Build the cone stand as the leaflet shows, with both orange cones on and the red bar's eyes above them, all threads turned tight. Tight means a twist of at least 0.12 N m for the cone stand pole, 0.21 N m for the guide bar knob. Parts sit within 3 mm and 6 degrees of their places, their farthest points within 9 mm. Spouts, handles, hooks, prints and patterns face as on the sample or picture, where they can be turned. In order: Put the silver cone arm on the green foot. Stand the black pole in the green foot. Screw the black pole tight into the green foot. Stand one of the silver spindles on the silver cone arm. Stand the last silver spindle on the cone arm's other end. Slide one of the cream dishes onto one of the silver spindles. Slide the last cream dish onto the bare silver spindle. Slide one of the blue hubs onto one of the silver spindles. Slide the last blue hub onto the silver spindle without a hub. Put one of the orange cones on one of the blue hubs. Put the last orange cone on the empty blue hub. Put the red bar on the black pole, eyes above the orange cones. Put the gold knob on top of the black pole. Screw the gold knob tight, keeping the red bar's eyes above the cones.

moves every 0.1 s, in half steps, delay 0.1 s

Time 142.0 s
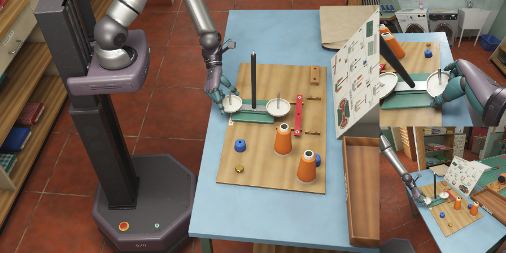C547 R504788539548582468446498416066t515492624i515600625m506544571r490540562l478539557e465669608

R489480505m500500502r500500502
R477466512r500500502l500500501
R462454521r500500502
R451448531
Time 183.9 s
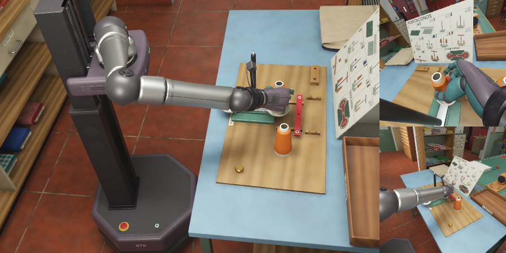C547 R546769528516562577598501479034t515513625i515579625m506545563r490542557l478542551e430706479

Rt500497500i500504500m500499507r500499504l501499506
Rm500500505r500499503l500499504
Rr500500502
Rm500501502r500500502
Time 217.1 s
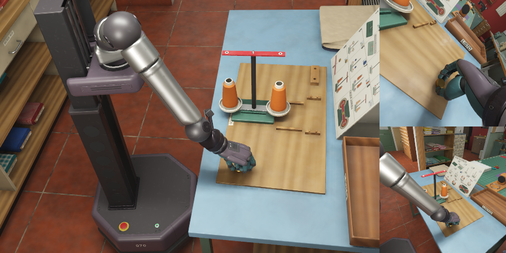C547 R507794470500600500600500495022t515527624i524564625m506564625r490540565l479539559e436671495

Rr500500497l501501497
hold
Rr500500497
Rr500500497l500500498
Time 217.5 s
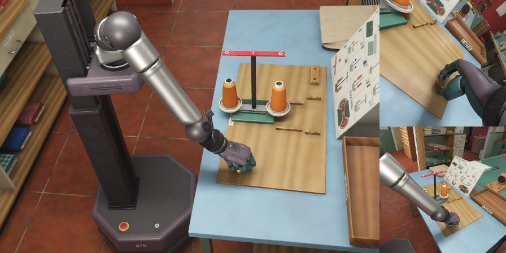C547 R507794470500600500600500495021t515527624i524563625m506563625r491540561l479540555e436671495

R498494501
R498476504500498500500r499501498l500500498
R499454510500496500500
R505430530500488500500
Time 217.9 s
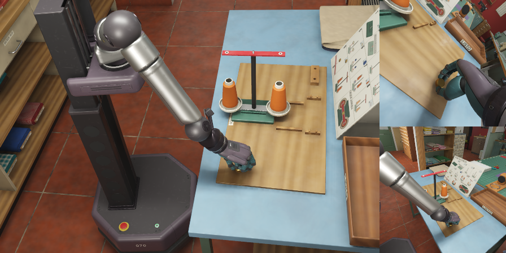C547 R507792470500600500600500496021t515527624i524563625m506563625r490540558l479540553e436670495

R512412554500478500500r500501499l500501499
R521396579500468500500
R524388596500462500500e511422590
R528382605500458500500r500501499l500501499
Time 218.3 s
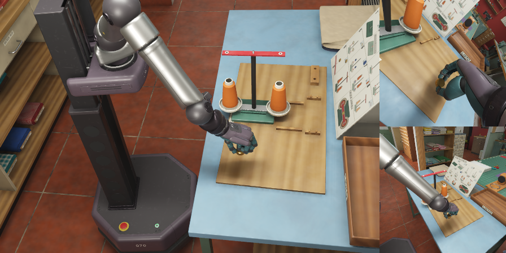C547 R510778479500600500600500509021t515527624i524563625m506563625r490541557l478541552e437660504

R527382608500456500500
R527382608500456500500
R527382608501456502500
R527382608501456502500
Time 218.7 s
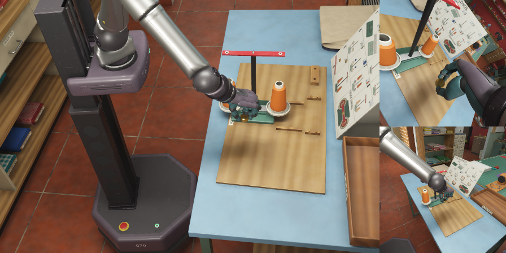C547 R515758497501600499594500534021t515527624i524563625m506563625r490542556l478542551e437648520

R527382608500456500500
R526382606500456500500
R526382606500456500500
R526388602501458502500
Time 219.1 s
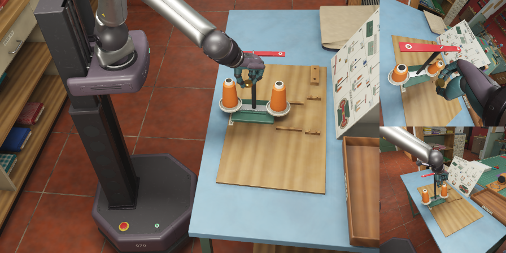C547 R520739515501600499583500556021t515527624i524563625m506563625r490542556l478542551e434641532

R524396596501460502500
R518414583501466502500
R515436570502470499500
R511476548502480499500
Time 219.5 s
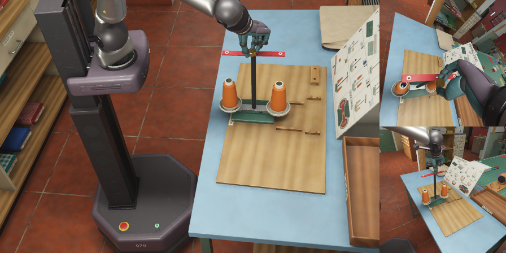C547 R524722530500600499568501574021t515527624i524563625m506563625r490542556l478542551e432638539

R504508526
R501520509
hold
hold
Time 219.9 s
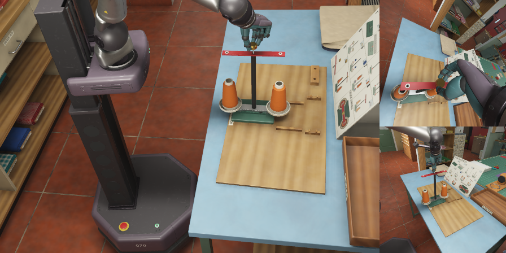C547 R525723535500600500563500578021t515527624i524563625m506563625r490542556l478542551e434638539

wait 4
R497500499
hold
hold
R498498497
R498500497
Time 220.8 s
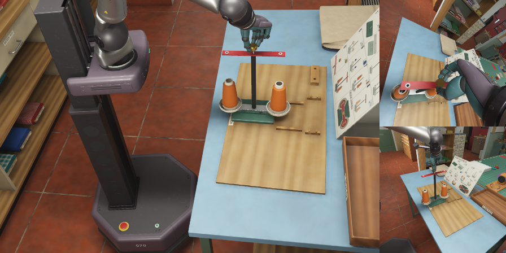C547 R525723535500600500563500578021t515527624i524563625m506563625r490542556l478542551e434638539

R500502496
R498504497
R499506498
R497508499
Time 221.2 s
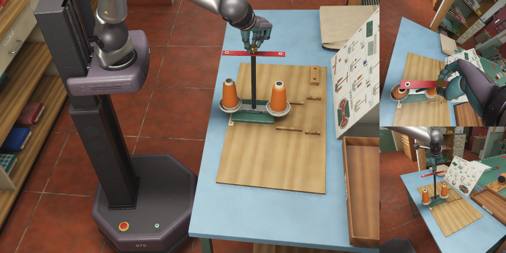C547 R525724534501600500563500578021t515527624i524563625m506563625r490542556l478542551e434638539

R498508501
R498508501
R497510499
R497510499
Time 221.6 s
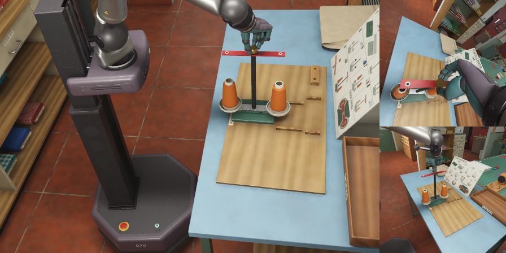C547 R526725534500600500563500578021t515527624i524563625m506564625r490542556l478542551e435639538

hold
R497498499
hold
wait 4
R496498498501520502500
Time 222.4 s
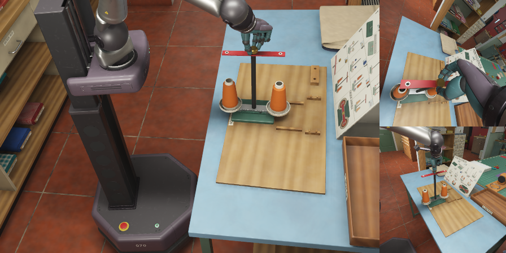C547 R526726534500600500563500578021t515528624i524563625m506564625r490542556l478542551e435639538

R496498498501544502500t502513497i499493499m499493497r500501500
R496498498500578500500m499492497
R496498498498602501500i499492498
R496498498500608500500t501513496
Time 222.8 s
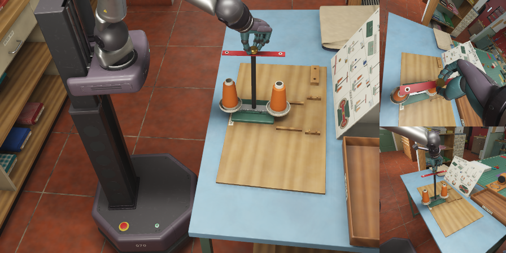C547 R526726534500600500578500563021t516528624i524564626m506564625r490543556l478542551e432637542

R496498498500602500500m500492497
R496498498499594498500
R496498498499584498500
R494498499499578498500
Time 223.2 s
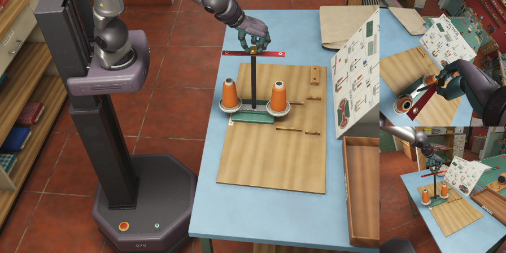C547 R525726534499600500600501508021t516528624i524564626m506564625r490543556l478542551e425633553

R494498499500574500500
R497498499498572501500
R496498498498574501500
R496498498498578501500
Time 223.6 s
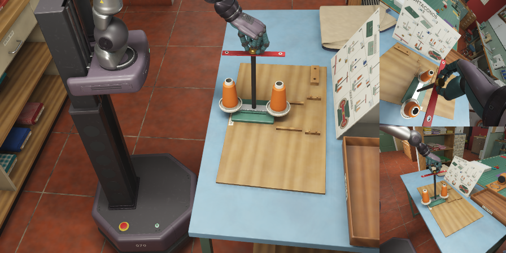C547 R525726534499600501592501460021t516528624i524564626m506564625r490543556l478542551e423632561

R496498498497584499500
R496498498497598499500
R496498498496614500500
R496498498497626502500
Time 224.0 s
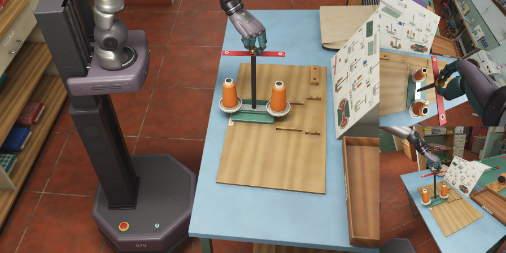C547 R525726534500600502567501426021t516528624i524564626m506563625r490543556l478542551e427633564

R496498498497630502500
R494498499498632501500
R494498499498632501500
R494498499498632501500
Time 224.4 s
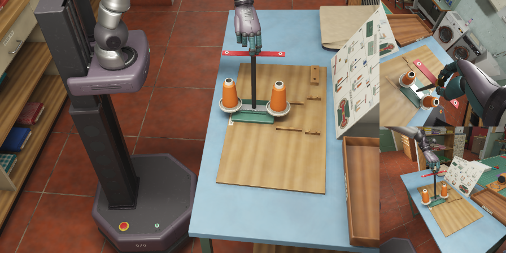C547 R525726534500600501500501400021t516527624i524563625m506562625r490543556l478542551e442638571

R496498500498628501500
R496498500499608503500
R494498499501584502500
R494498499501552502500
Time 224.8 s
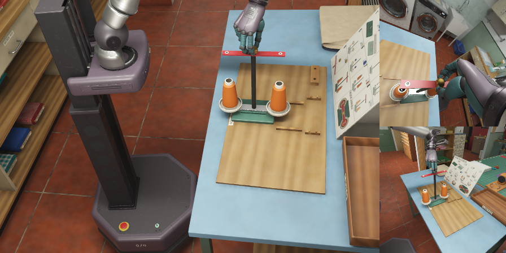C547 R525726534500600500433500426021t516527624i524563625m506562625r490543556l478542551e459648574

hold
Rm500495498
hold
hold
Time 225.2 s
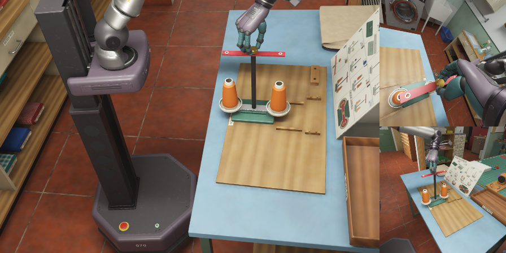C547 R525726534499600500418499443021t516527624i524562625m506562625r490543556l478542551e464651574

R496496498502478499500t501511498i499495499m500496499
R496494498502454499500t500504499i500498499m500499499
R496492498501422497500t500499500i500501500m500501500e439456500
R497490499499394498500t499497500i500503500m500503500e417444495
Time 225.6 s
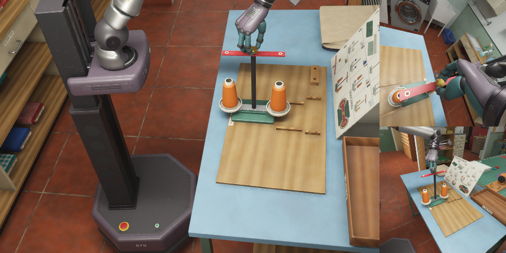C547 R525725534499600500424500436022t516526624i524563626m506562625r490543556l478542551e462650574

R499492498499376498500t499495500i500505500m500505500
R500494500499368498500t499495500i500508500m500508500r500499502l501498502
R500498500500366500500t499497500r500498506l500499503
R498498501500364500500t499500500i499504500r500499504l501498506
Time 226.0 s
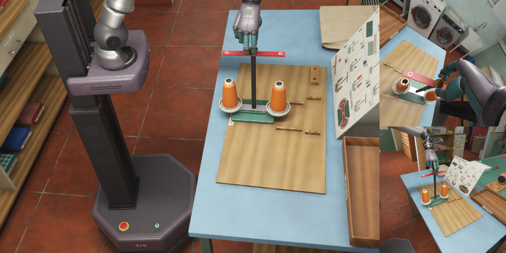C547 R525724534500600500477501403032t516521624i524568625m506567625r490543557l478542551e447640572

R498500501499364498500r500499503l500499503
R497498502499366498500r500500502l501498503
R497498502498382497500t500501500m500501500l500499503
R497496502498398497500r500500502
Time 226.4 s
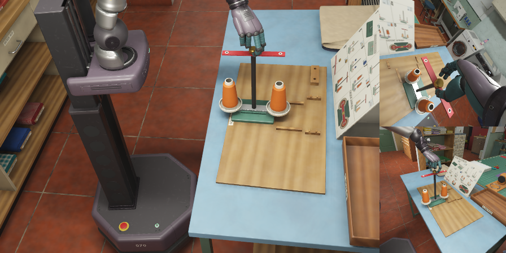C547 R525725534499600501550502414036t515521624i524572625m506571625r490541562l479539556e430634566

R498498501498410497500r500500502
R499498498499418498500l500500501
R499496498501424497500r500500502e483498461
R498496497501426497500
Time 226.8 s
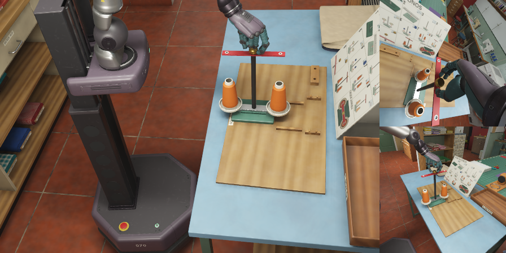C547 R525725534499600501588501453036t515522624i524572625m506572625r490541564l478539559e423632562

R498496497501426497500
R499496498500422496500r500499501
R500496500501416497500
R500496500501410497500
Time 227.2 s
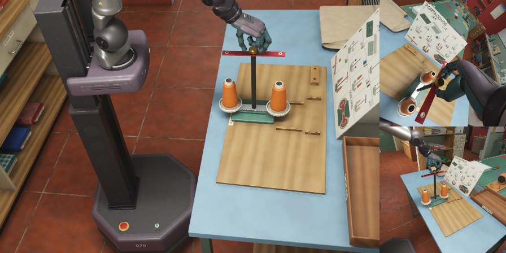C547 R525725534499600500600501494036t515522624i524572625m506572625r490541565l478539559e422632555

R500498500501396497500
R500498500501384497500
R499498498501374497500e559540402
R497498499501370497500
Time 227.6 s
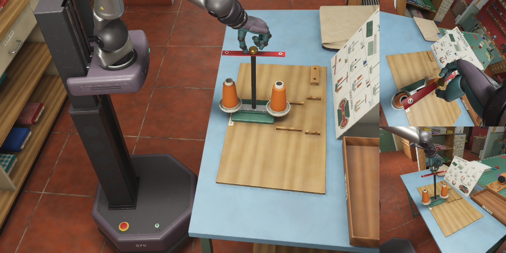C547 R525725534499600500587501549036t515522624i524572625m506572625r490540566l478539559e428635544

R496498498502368499500
R496500498500368500500
R496504498500368500500
R497508499500372500500
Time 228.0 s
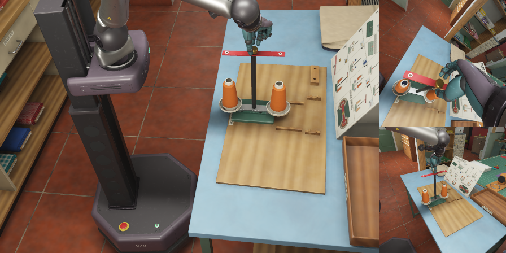C547 R525724534501600500530500595036t515522624i524572625m506572625r490540566l478539559e440644529

R497508499498390501500
R497506499498416501500
R497504502498448501500
hold
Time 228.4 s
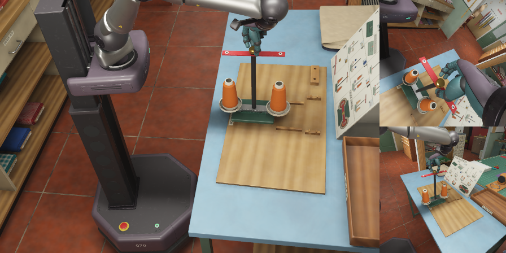C547 R525725534501600501465500594036t515522624i524572625m506572625r490540566l478539559e453654523

hold
hold
hold
hold
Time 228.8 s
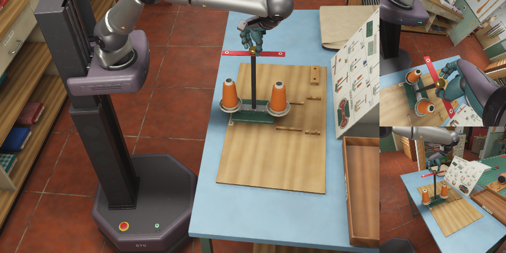C547 R525726534501600500455500589036t515522624i524572625m506572625r490540566l478539559e456656523

hold
Rt500505500i500495500m500496500
hold
R498500501498500501500i500495500m500496500
R498500501498502501500t500504500i500495500m500496500
R498500501498520501500t500504500i500495500m500496500
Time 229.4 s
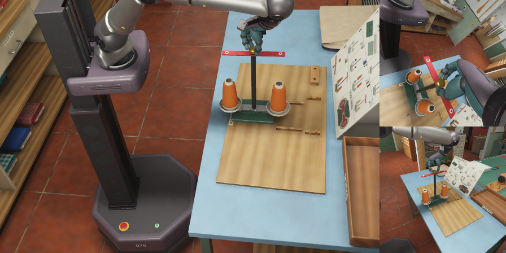C547 R525726534500600500455500589027t515526624i524567625m506568625r490540566l478539559e456656523

R498498501500542500500t500499500i500495500m500496500
R498498501500576500500i500500499m500495500
R498498501500604500500t501504499i500498499m500499499
R497498499500622500500t501511498i499496499m500498499r500501498l501501499
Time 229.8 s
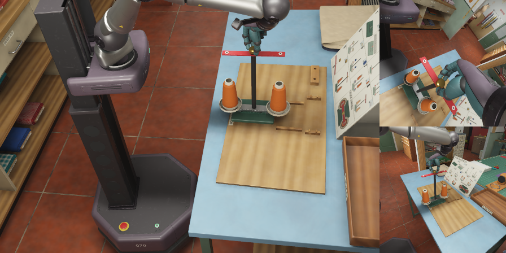C547 R525726534500600500474500597024t514525625i524564626m506564625r490540566l478539559e452653523

R497498499501630497500t502517496i499493499m500496498r500500497l501501497
R497498499501632497500i499493498m500495498
R497498499499632498500t503515496i499492498m500494498r500500497l501500497
R497498499499632498500r500500497l500500498
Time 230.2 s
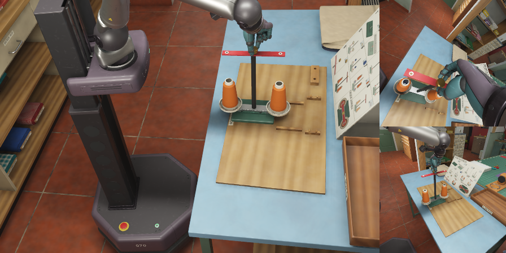C547 R525726534499600500545501590021t514528624i524563626m506564625r491540563l479540557e438642531

R497498499499630498500l500500498
R497498499501618497500r499500497l500500498
R497498499499604498500
R496498498499592498500t504515496r500501497l500501498
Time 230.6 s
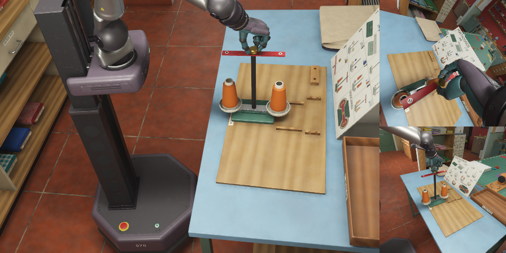C547 R525726534499600500593501536021t514528624i524563626m506564625r490540560l479540554e427634546

R497498499499584498500
R497498499499578498500
R497498499499574498500i498491497r500501498l500501498
R497498499499572498500
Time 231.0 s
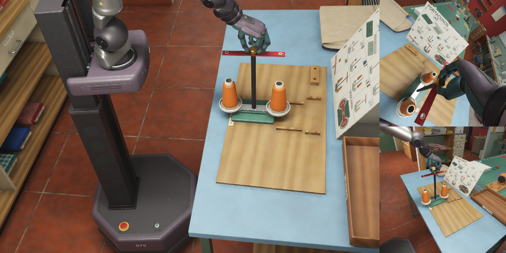C547 R525726534499600500599501485021t515529624i524564626m506564625r491541558l479541552e423632556

R497498499500574500500
R497498499498578501500r499502499
R497498499498582501500
R497498499497598499500
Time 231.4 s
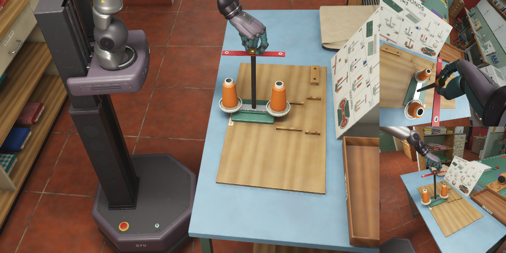C547 R525726534500600501584501446021t515529624i524564626m506565625r490542556l478541551e424632561

R497498499497614499500
R499498498497626499500
R499498498498632501500
R497498499498632501500
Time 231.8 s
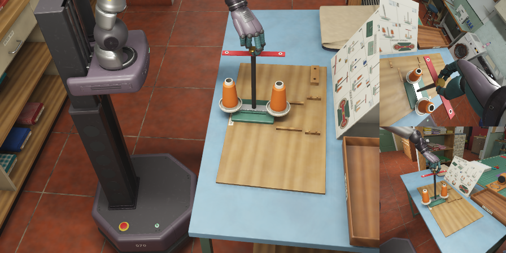C547 R525726534500600501538501408021t515529624i524564626m506564625r490543556l478541551e433635566

R496498498498632501500
R496498498498632501500
R497498499500630500500
R497498499501610502500
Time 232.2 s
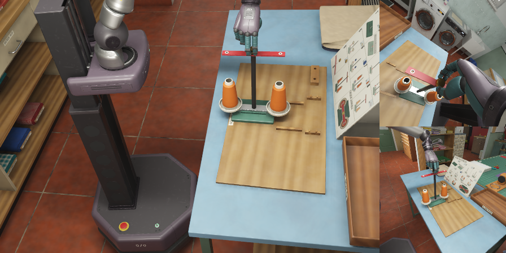C547 R525726534501600500463500407021t515528624i524563625m506564625r490543556l478541551e451642571

R497498499501584502500
R497498499501552502500
hold
hold
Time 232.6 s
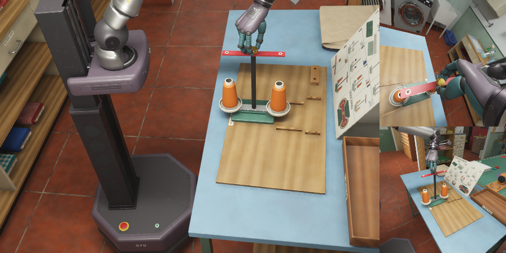C547 R525726534500600499420499440021t515528624i524564625m506564625r490543556l478541551e463650571

hold
hold
R496496498502480499500t502511497i499493498m500495498
R496494498502456499500t501504499i500498499m500498499e467476497
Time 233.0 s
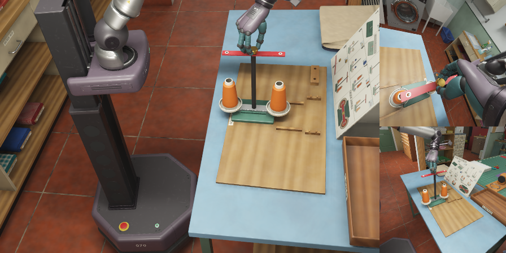C547 R525726534500600499419499442021t515528624i524564625m506564625r490543556l478541551e464651571

R494490499502424499500t500499500i500501500m500501500
R496488498502396499500t499497500i500503500m500504500
R496490498502378499500t499496500i500505500m500506500
R496494498500370500500t499495500i500507500m500507500r500498504l500500503
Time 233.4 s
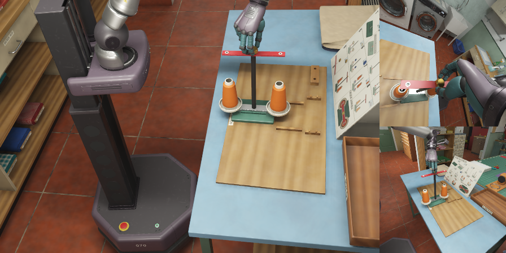C547 R525725534500600501444501417025t516526625i524565625m506565625r490543556l478541551e455645571

R497498499499368498500r500499504l500499503
R498498501499368498500t500498500m500502500r500498507l501498506
R498500501499368498500r500500504l500499503
R497498502499372498500r500500504
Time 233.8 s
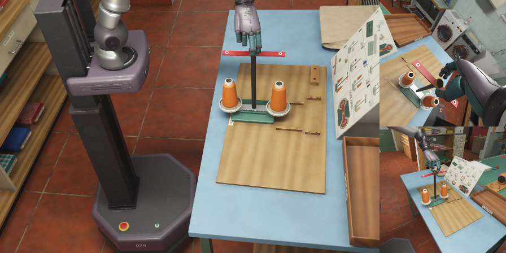C547 R525725534500600501516501401036t515521625i524572626m506572625r490541560l478540554e437636568

R497498499499384498500r500500502l500500502
R497498499501400497500r500500502
R496498498501412497500r500500502
R498498497501418497500l501500502e474496466
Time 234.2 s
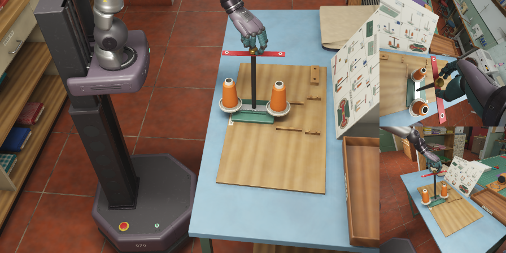C547 R525725534499600501575502434036t515521624i524572626m506572625r490541564l478540557e425633563

R498498497501422497500r500499501
R500496496501426497500r500499501
R500496496501426497500e499502453
R499498498501422497500
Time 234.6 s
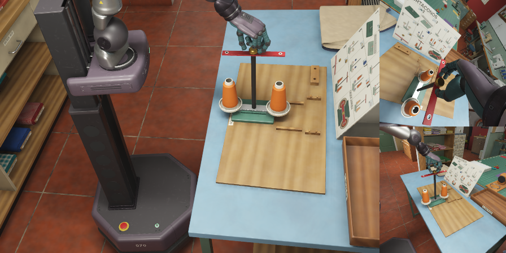C547 R525725534499600501598501480036t515521624i524572626m506572625r490540566l479540559e422632555

R499498498501416497500
R500496500501408497500
R500496500501394497500
R500498500501380497500
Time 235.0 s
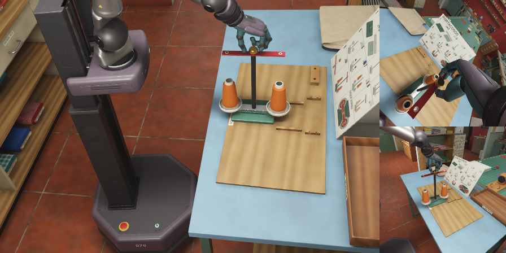C547 R525725534499600500598501521036t515521624i524572626m506572625r490540566l479540559e424634548

R499498498502372496500
R497500499503370498500
R496500498502368499500
R496502498500368500500
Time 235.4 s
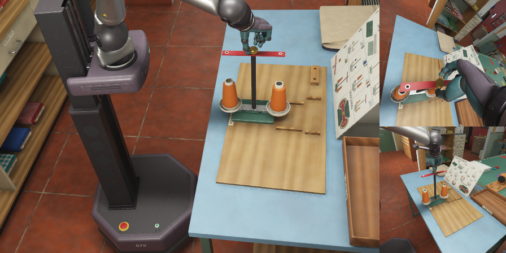C547 R525724534500600500561500580036t515521624i524572626m506572625r490540566l479540559e433640532

R496504498500368500500
R497506499500376500500
R497508499500396500500
R496506500498422501500
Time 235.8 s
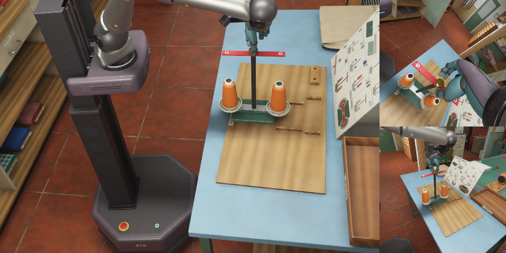C547 R525725534501600501489499599036t515521624i524572626m506572625r490540566l479540559e448652521

R497504502498454501500
hold
hold
hold
